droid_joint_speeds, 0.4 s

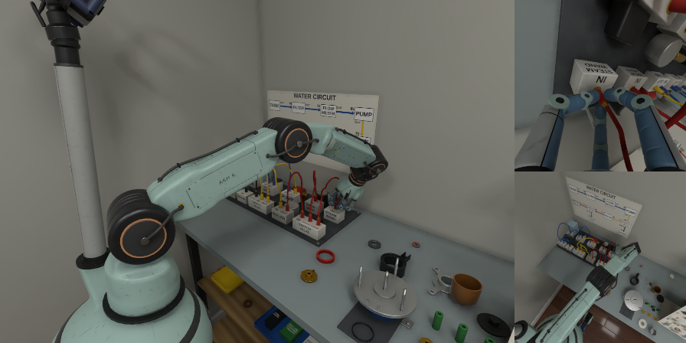R joints 13 59 50 36 68 -108, 666 -29 72, 11 51 -85, 16 84 52, 10, tips 0 -10 144, 12 8 146, -13 8 146. Torso joints 274. Base. Camera -153 -513 590, 61 70 -38, 74 -67 -5

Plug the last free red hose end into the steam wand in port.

[-0.03, -0.02, 0.00, -0.07, -0.01, 0.06, 0.90, 0.000, -0.003, 0.001, 0.005, 0.002, 0.001, -0.004, 0.002, 0.001, 0.000, 0.000, 0.000, 0.000]
